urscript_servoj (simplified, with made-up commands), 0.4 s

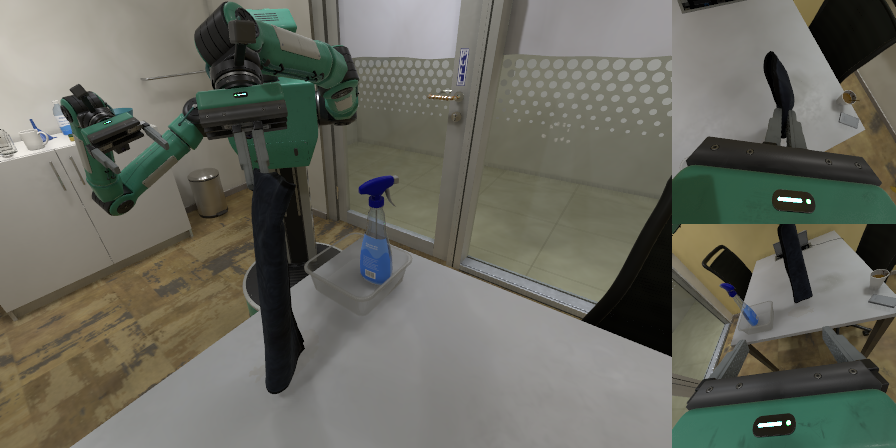R joints 44 45 -4 121 -93 82 5, 560 -246 1102, 53 73 -43, 75 -64 -16, 110. L joints 113 -2 -107 28 -91 72 44, 896 82 1159, 63 15 -76, 22 -98 -1, 8. Torso joints 520. Camera 1304 172 1322, -86 2 -51, 6 100 -6
right: servoj([0.7746, 0.7822, -0.0661, 2.1042, -1.6239, 1.4322, 0.0918])
right: rq_move(0)
left: servoj([1.9784, -0.0398, -1.8698, 0.4877, -1.5875, 1.2652, 0.7595])
left: rq_move(236)
set_torso([0.520])

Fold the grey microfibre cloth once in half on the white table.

right: servoj([0.7782, 0.7807, -0.0702, 2.1043, -1.6264, 1.4327, 0.0941])
left: servoj([1.9735, 0.0162, -1.8769, 0.5737, -1.5983, 1.2412, 0.7872])
left: rq_move(237)
